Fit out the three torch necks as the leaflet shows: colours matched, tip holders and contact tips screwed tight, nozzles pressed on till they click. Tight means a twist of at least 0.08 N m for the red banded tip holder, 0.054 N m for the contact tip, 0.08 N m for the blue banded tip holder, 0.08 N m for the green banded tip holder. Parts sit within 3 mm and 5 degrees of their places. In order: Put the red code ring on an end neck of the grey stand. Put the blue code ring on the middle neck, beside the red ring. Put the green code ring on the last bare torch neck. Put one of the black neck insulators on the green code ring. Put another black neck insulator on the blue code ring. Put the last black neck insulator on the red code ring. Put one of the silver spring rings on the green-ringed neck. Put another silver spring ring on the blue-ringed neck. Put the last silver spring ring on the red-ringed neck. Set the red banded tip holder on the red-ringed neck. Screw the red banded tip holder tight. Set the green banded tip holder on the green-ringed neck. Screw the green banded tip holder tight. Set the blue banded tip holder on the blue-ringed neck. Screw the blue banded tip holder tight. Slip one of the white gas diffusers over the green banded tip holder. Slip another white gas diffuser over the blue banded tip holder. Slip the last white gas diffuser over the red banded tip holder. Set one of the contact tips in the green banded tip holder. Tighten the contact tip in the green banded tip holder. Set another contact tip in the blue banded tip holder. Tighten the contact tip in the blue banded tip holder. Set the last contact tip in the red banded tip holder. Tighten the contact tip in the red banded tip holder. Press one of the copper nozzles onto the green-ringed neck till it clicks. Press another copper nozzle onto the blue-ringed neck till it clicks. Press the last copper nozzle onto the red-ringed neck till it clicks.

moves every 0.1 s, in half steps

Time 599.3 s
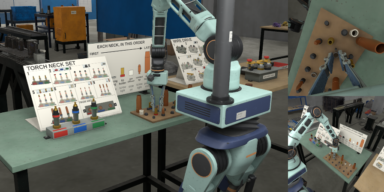C516 R519637682500600500402500517019e525494634

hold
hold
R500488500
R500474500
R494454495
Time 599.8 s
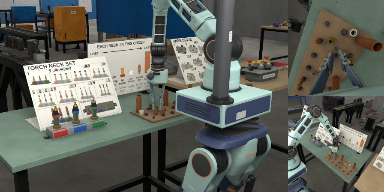C516 R519634682500600500402500517019e526492633

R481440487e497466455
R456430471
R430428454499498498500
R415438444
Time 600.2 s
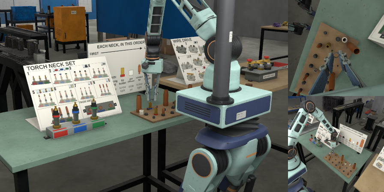C516 R510620677500600500401500517019e524484620

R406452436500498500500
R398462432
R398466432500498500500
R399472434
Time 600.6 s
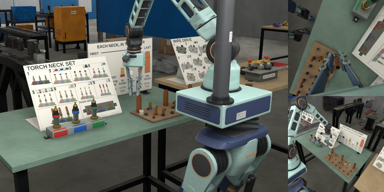C516 R489610663500600500401500515019e520481606

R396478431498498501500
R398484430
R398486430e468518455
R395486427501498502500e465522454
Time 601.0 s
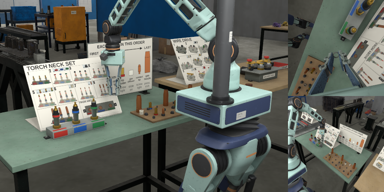C516 R467606648501600500401501515019e513484596

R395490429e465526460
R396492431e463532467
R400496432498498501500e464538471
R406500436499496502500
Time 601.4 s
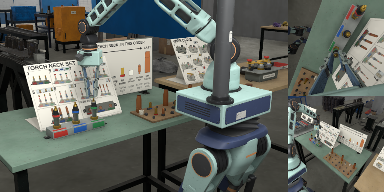C516 R444604633501600500401501514019e505491588

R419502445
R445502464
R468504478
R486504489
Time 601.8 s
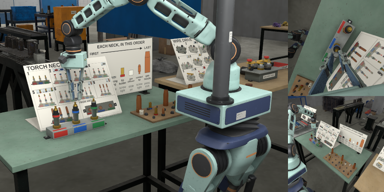C516 R431605624500600500401500512019e500497585

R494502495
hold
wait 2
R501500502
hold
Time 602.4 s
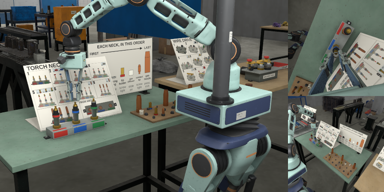C516 R431605623500600500401500512019e500498585

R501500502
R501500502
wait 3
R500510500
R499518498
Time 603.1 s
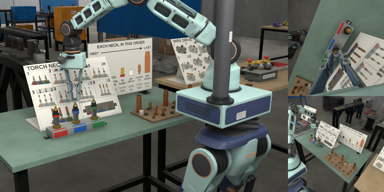C516 R431606624500600500401500512019e500498585

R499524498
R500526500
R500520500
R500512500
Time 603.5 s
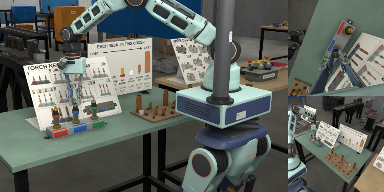C516 R431611624500600500401500513019e498500585

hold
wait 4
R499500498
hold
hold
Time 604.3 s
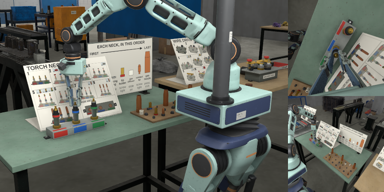C516 R430611623500600500401500512019e498500585

hold
R500500500500500500510
hold
hold
hold
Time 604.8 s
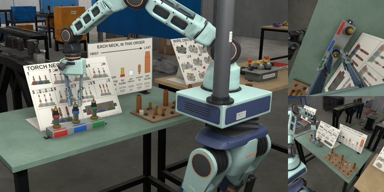C516 R430611623500600500401500512029e498500585

R502492499
R502478501500498500500
R515464508500494500500
R533454521500490500500
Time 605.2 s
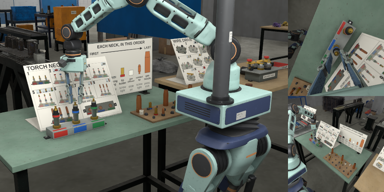C516 R432607624500600500401500510029e500497585

R559458537500488500500
R584472552499484498500
R600490562499482498500
R605502565500482500500
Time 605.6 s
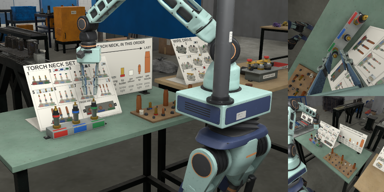C516 R449601634500600500400500499029e510486590

R604510563500482500500e540466530
R607516564499480498500
R604522563499482498500
R604526563501482498500
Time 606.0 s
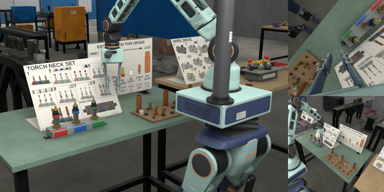C516 R472604648499600499401499485029e518479598

R604526561501482498500
R604528561499480498500
R602530563500480500500
R602532563502482499500
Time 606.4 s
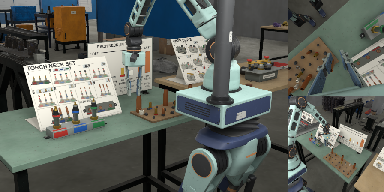C516 R494611661499600500405499470029e526478609

R601532560501482498500
R603534559499482498500
R604538561500482500500
R602538562500482500500
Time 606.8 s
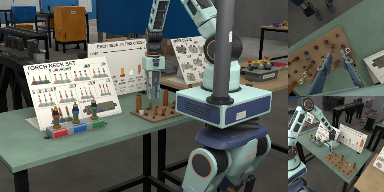C516 R516618674500600500410499457029e533479623

R604540561502480499500
R602540562502480499500e540526565
R593538554500484500500
R580536545500488500500
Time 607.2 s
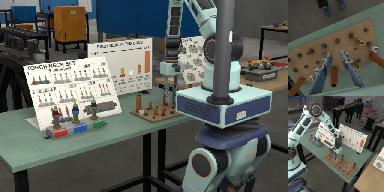C516 R537627687499600499416499445029e542485637

R558528533
R533516519
R514508511
R506504505
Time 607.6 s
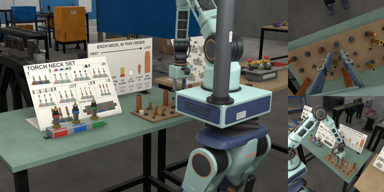C516 R546631692499600500418499443029e547488643

R502502501
hold
hold
hold
R500510500
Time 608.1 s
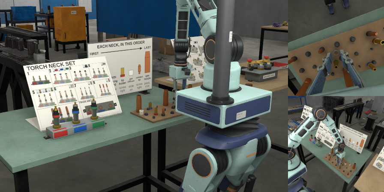C516 R546631692500600500418500443029e547489644

R498520499
R498524499
R500520500
R501512502
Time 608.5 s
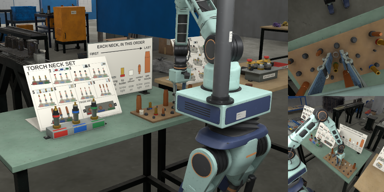C516 R546636692500600500418500443029e547491646

R501508502
hold
hold
R500500500500498500471
hold
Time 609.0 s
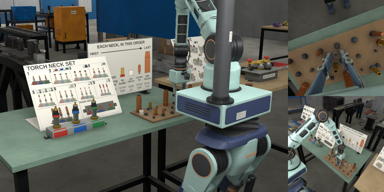C516 R546637692500600500418500443029e547492647

hold
hold
hold
hold
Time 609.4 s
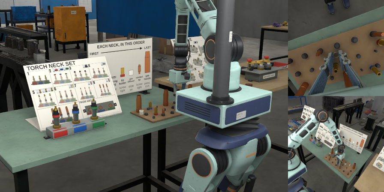C516 R546637692500600500418500442019e547492647

hold
hold
R500486500
R497474497
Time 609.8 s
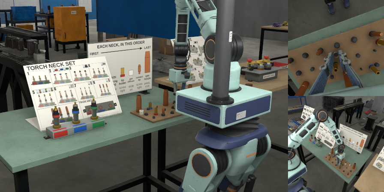C516 R546635692499600500418500442019e547491646

R479468485
R454466472
R424462456
R403460441
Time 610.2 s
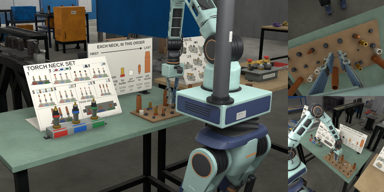C516 R534627685499600500418500442019e543485638

R395462433
R395466435
R393468436
R393468434
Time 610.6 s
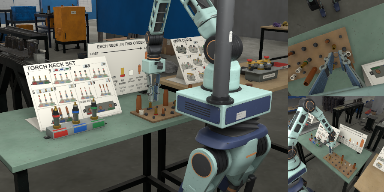C516 R511619670500600500418500442019e532480623

R391468434500502500500e457492433
R392470432
R390472431
R393472434
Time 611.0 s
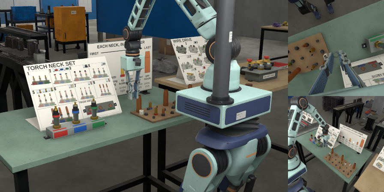C516 R488613656500600500418501443019e524479609

R390472432
R392474432
R390476431
R392476432
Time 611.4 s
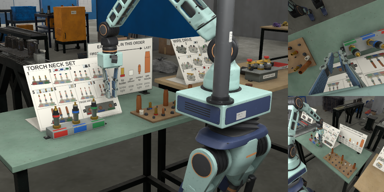C516 R464607641501600500418501443019e517481599

R392478432
R390480431
R390482431e456538465
R392484432e454544466
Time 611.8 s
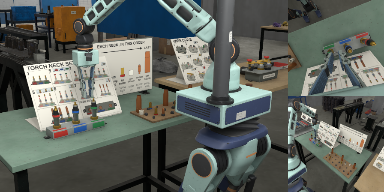C516 R440603626501600500418501443019e508488592

R392488430e452554472
R395494433e452562479
R402504437e454568485
R418512449e459566489
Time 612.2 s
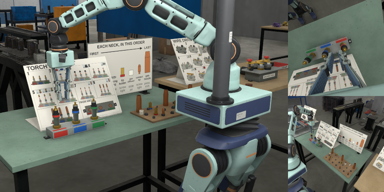C516 R418602613501600500418501443019e497502586

R449516469499498502500
R473516485
R491512497
R498506501
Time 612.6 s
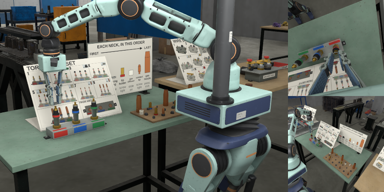C516 R413605609500600500418500443019e493510586

hold
hold
hold
R498508501
R498518501
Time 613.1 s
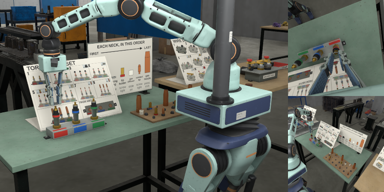C516 R413606609500600500418500443019e493510586

R501526502
R501526502
R500520500
R500512500
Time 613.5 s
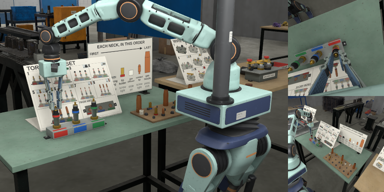C516 R413611610500600500418500443019e492512586

hold
hold
R500500500500500500510
hold
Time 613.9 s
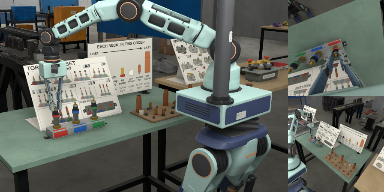C516 R413611610500600500418500443021e492512586

hold
hold
R500498500
R500486500
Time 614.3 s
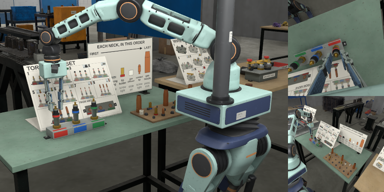C516 R413611610500600500418500443029e492512586

R505470503
R522456512500498500500
R545452524500496500500
R569460542500494500500
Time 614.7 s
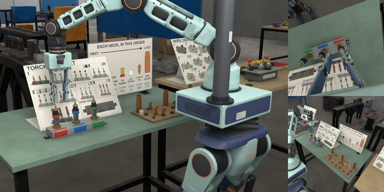C516 R420602613499600500419500441029e496504586

R589478555500492500500
R602494562500492500500
R607504564499494498497
R604512561499494498500
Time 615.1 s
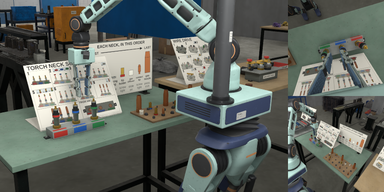C516 R442601626499600500423499437027e508488591

R606518562501492498500e540462522
R606522562501492498500e536470523
R604524561499492498500
R604528561499492498500
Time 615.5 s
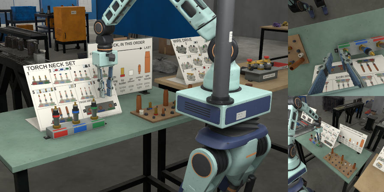C516 R465606640499600500427499432026e517481597

R606530562499494498500
R603532559501494498500
R603536559501492498497
R599536558500492500500
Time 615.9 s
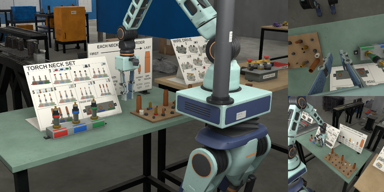C516 R487613652500600500431500428024e524478607

R601536560500492500500
R603538559500492500500
R601540558499494498500
R586536550501496498500
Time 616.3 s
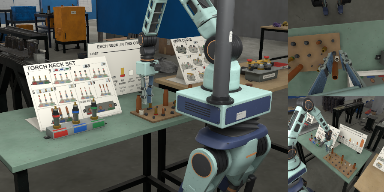C516 R509622665500600499435499424023e531479620

R566530539502496499500
R545522526
R522514512
R509508503
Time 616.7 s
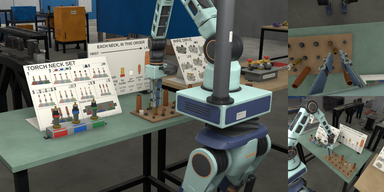C516 R517626670500600500436500423023e534481627

hold
R502500501
hold
hold
hold
